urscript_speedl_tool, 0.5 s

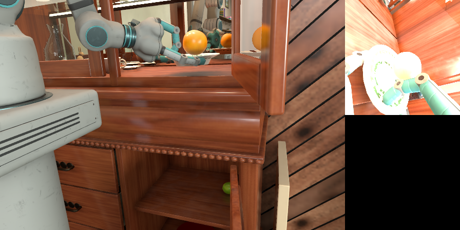R 46 6 799, 86 17 49, 50 -49 -71, 110, tips 0 -84 178, -23 -13 121, -73 40 179. Camera 603, -2 27 96, 100 6 0

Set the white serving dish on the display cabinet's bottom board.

speedl(in_tool([0.073, -0.127, 0.124, 0.50, 0.29, -0.10]), a=5)
rq_move(124)
set_thumb([0.000, 0.000, 0.000])
set_index([0.000, 0.000, 0.000])
set_middle([0.000, 0.000, 0.000])
